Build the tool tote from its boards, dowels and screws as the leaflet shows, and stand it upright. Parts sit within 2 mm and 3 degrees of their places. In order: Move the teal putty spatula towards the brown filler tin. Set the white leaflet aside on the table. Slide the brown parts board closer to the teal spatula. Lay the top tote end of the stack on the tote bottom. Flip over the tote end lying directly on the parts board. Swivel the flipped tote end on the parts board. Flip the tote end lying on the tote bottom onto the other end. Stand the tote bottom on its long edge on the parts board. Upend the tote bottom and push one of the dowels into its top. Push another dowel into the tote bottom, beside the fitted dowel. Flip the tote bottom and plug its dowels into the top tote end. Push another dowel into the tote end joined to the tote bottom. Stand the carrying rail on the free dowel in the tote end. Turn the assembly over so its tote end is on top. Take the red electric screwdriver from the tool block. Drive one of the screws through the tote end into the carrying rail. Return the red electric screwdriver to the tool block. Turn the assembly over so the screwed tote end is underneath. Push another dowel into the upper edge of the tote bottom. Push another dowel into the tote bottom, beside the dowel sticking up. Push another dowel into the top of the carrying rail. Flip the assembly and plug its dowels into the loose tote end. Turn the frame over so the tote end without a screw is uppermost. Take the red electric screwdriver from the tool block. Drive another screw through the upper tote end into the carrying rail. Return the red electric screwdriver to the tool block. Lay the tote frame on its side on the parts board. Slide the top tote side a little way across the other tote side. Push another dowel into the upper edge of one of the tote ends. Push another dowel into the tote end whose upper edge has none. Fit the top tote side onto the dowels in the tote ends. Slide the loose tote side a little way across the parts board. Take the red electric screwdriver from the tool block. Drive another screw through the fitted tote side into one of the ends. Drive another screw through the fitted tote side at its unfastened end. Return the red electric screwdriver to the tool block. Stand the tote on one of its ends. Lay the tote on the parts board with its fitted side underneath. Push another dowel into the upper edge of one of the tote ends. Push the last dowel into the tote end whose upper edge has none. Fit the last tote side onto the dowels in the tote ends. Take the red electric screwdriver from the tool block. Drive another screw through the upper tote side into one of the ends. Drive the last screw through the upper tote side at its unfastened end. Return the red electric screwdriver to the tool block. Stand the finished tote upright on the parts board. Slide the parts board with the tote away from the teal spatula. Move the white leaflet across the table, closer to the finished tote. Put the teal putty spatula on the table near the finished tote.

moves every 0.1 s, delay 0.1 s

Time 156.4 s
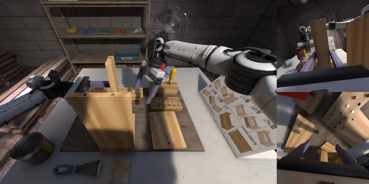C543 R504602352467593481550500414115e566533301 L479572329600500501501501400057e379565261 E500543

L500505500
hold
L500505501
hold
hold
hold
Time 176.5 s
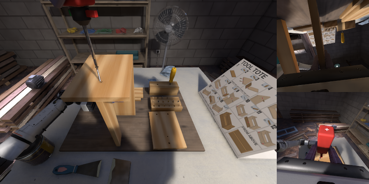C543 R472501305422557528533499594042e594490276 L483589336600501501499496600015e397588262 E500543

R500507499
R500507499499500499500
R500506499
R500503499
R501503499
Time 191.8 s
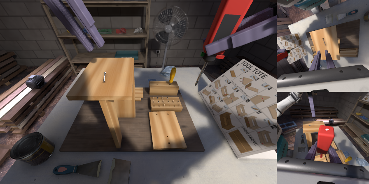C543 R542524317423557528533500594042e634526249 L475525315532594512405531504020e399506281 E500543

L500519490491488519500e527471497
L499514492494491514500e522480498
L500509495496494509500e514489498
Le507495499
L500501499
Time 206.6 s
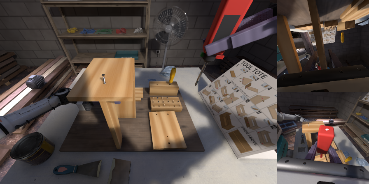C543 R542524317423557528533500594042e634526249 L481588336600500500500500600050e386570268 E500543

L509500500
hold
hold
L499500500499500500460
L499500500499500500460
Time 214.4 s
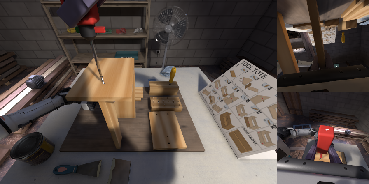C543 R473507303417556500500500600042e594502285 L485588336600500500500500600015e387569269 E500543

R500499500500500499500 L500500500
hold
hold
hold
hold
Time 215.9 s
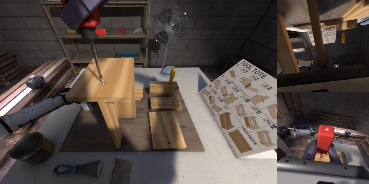C543 R473508303416555500499499600042e594503285 L484588336600500500500500600015e387570270 E500543

R499520501
R499521501
R498521501
R498522501
hold
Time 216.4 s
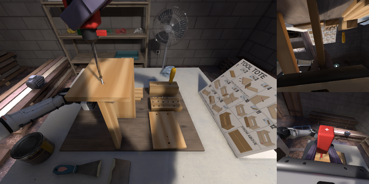C543 R473508303416554500499499600042e595504285 L484588336600499499501500600015e387570270 E500543

R498522501
hold
R498522501
R498522501
R498522501
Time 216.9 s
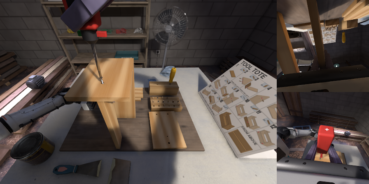C543 R473508303416554500499499600042e596504285 L484588336600499499501500600015e387570270 E500543

hold
R497522501
R497522501
R498522501
R498522501
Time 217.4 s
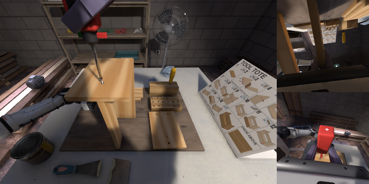C543 R473509303416554500499499600042e596504285 L484588336600499499501500600015e387570270 E500543

R498522502
hold
R498522501
R498523501
hold
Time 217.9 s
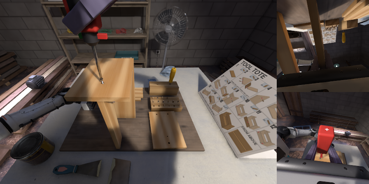C543 R473509303416554499499499600042e596505285 L484588336600499499501500600015e387570270 E500543

hold
hold
R497523501
hold
hold
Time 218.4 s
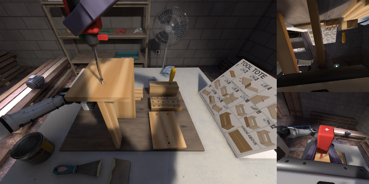C543 R473510303416554500499499600042e596505286 L484588336600499499501500600015e387570270 E500543

R498523502
hold
hold
R497523501
hold
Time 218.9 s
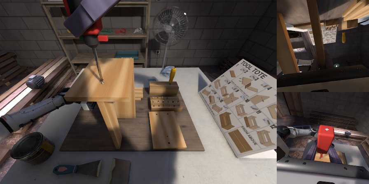C543 R474510303416554499499499600042e596505286 L484588336600499499501500600015e387570270 E500543

hold
R498523502
hold
hold
hold
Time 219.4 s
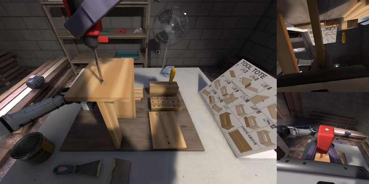C543 R474511303416554499498499600042e596506286 L484588336600499499501500600015e387570270 E500543

R497522501
hold
R498523501
hold
hold
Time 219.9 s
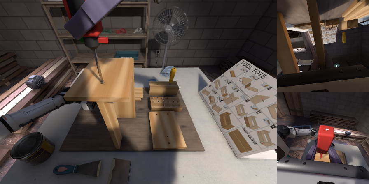C543 R473511303416554499498499600042e596506286 L484588336600499499501500600015e387570270 E500543

R497522502
R497522502
hold
R498522502
hold
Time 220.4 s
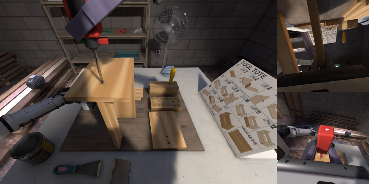C543 R473512303416554499498499600042e596506286 L484588335600500498502500600015e387570270 E500543

R498522502
R498522501
R498523501
hold
R498523502
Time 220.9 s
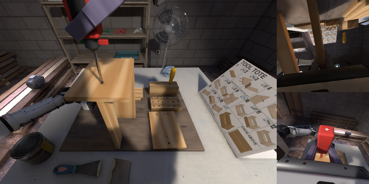C543 R473512303416554499498499600042e596506286 L484588335600500498502501600015e388570270 E500543

hold
R498523502
R498523502
R498523502
R498523502
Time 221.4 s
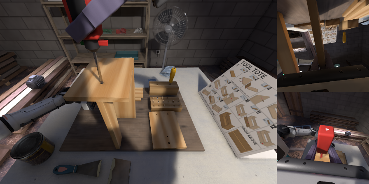C543 R473512303416554499498499600042e596506286 L484588335600499498502501600015e388570270 E500543

R498523502
R498523502
R498524502
hold
hold
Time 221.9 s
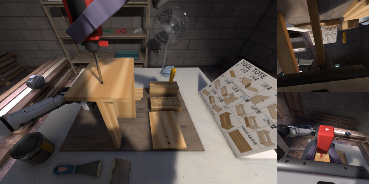C543 R473513303416553499498499600042e596507286 L484588335600500498502501600015e388570271 E500543

hold
R498524503
hold
hold
hold
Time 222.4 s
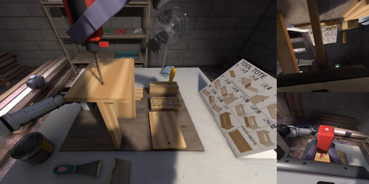C542 R473513303416554498497499600042e596507286 L484588335600500498502500600015e387570271 E500543

R497524503
hold
hold
hold
hold
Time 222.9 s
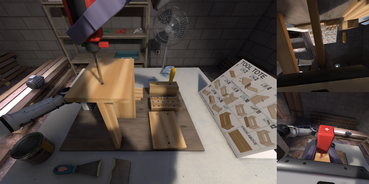C542 R473513303416554498498499600042e596507286 L484588335600500498502500600015e387570271 E500543

hold
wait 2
R498521503
R498518502
R498512502
R499506501
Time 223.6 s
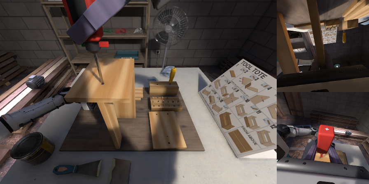C543 R473513303416554499498500600042e596507286 L485587335600500498502500600015e387569270 E500543

R500499501
R501492500
R501486498
R502481499
R505483506501502499500
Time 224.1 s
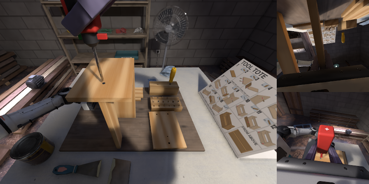C543 R474509302418557499499500600042e595504285 L485587336600500500500500600015e387569269 E500543

R508486514503505499500
R515494526505509497500
R522500537507513496500
R529506547508516495500
R533509554510519494500e513493487
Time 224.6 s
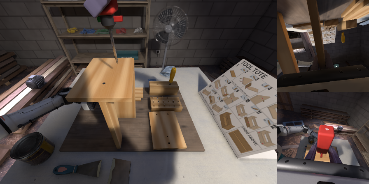C543 R482505316422560517515491599042e596499282 L485587336600500500500500600015e387569269 E500543

R535512555510520494500e512493487
R534514553509520495500e510496490
R533518551507521497500e508499493
R531523548505521499500e507501495
R529529544504521501500
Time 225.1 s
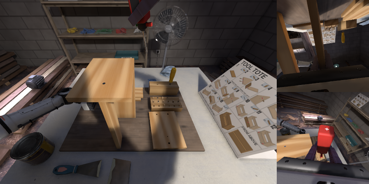C543 R500514346442561553549475583042e602497277 L485587336600500500500500600015e387569269 E500543

R527534541502521503500
R525540538500522505500
R524544536498522507500
R523546534498522508500
R524546534498522508500
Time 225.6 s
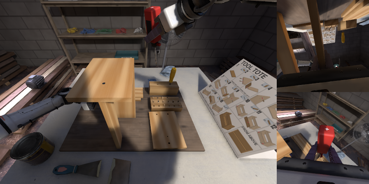C543 R515535368463557573580480556042e603501278 L485587336600500500500500600015e387569269 E500543

R523546533499522508500e489515516
R523546533499522508500e486517518
R522545531498522507500e485521519
R521544529498520507500e484522519
R516539523499516506500e487521515
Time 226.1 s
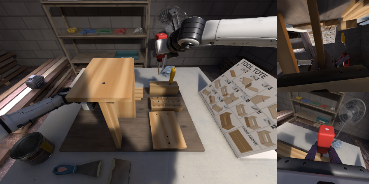C543 R528560386488557581598495518042e598511287 L485587336600500500500500600015e387569269 E500543

R512534516500511504500e489519512
R506527508500506502500
R501521503500503501500
R500513500
R500508499
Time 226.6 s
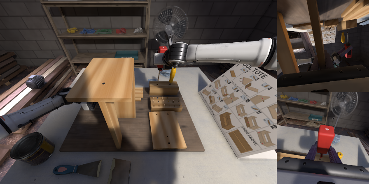C543 R532576393497557582600500503042e592520293 L485588336600500500500500600015e387569269 E500543

R500503499
hold
hold
hold
hold
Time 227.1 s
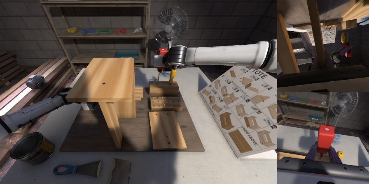C543 R532578393497557582600500503042e593522293 L485588336600500500500500600015e387569269 E500543

hold
hold
hold
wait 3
R500500500
R500502500
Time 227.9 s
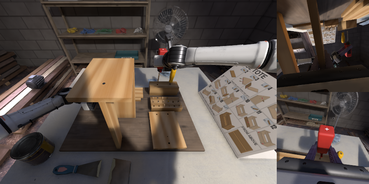C543 R532578393497557582600500503042e593522293 L485588336600500500500500600015e387569269 E500543

R499504500
R499506500
R500508500501500500500
R500508500
R500507499
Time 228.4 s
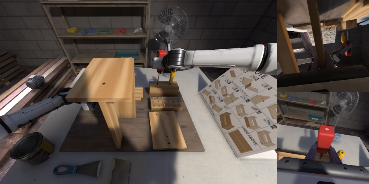C543 R532581393497557582600500503042e592523294 L485588336600500500500500600015e387569269 E500543

R500505499
R500503500
R500501500
hold
hold
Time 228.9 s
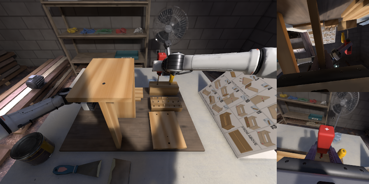C543 R532584393497556583600500503042e592525294 L485588336600500500500500600015e387569269 E500543

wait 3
R500502500
R500507500
R500513500e497504502
R500517500
R500518500
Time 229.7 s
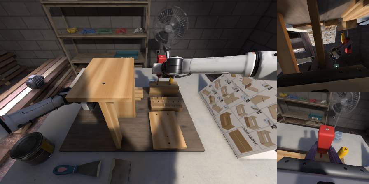C543 R532588393497556582600500503042e592526294 L485588336600500500500500600015e387569269 E500543

R500519500
R500516500
R500511499
R500507500
R500505500500500500522
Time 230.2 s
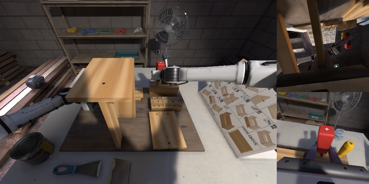C543 R532597393497556583600500503042e591532295 L485588336600500500500500600015e387569269 E500543

hold
hold
hold
hold
hold
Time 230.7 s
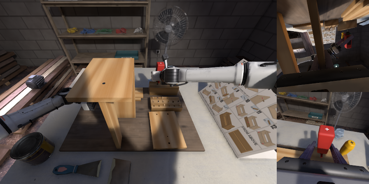C543 R532597393497556583600500503064e591533295 L485588336600500500500500600015e387569269 E500543

hold
R500501500
hold
hold
hold
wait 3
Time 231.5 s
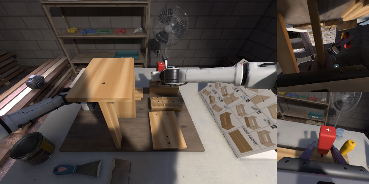C543 R532598393497556583600500503064e591533295 L485588336600500500500500600015e387569269 E500543

hold
R501497496
R501495492
R500491487
R500488482e509489495
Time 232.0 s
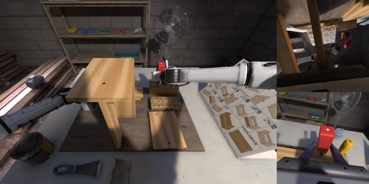C543 R533596390497556583600500503064e592532295 L485588336600500500500500600015e387569269 E500543

R501485479e510487494
R501485478e511489493
R501487479499501501500e508489494
R501490479497503502500e506490495
R503495481494507505500 L500498500
